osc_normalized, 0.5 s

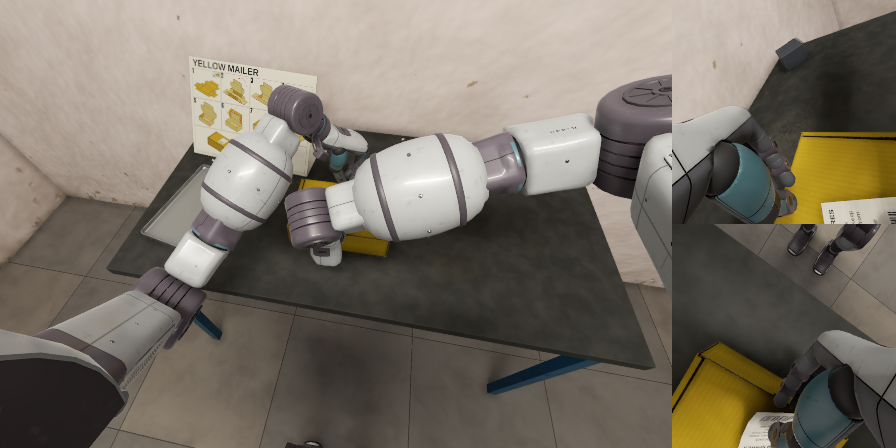R 543 98 909, 87 4 -50, -50 2 -87, 22, tips 22 37 153, 29 76 155, 5 83 154. L 685 98 938, -2 1 -100, -67 75 2, 5, tips 21 -45 153, 30 -71 155, 5 -71 154. Base. Head 11 54. Camera 127 14 1517, 57 12 -81, 20 -98 0

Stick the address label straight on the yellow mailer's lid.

[0.002, 0.001, -0.005, 0.000, 0.000, 0.000, 0.81, -0.005, 0.024, 0.000, 0.000, -0.045, -0.005, 0.000, 0.000, 0.000, 0.000, 0.000, 0.000, 0.000, 0.000, 0.000, 0.91, 0.000, 0.000, 0.000, 0.000, 0.000, 0.000, 0.000, 0.000, 0.000, 0.000, 0.000, 0.000, 0.000, 0.000]
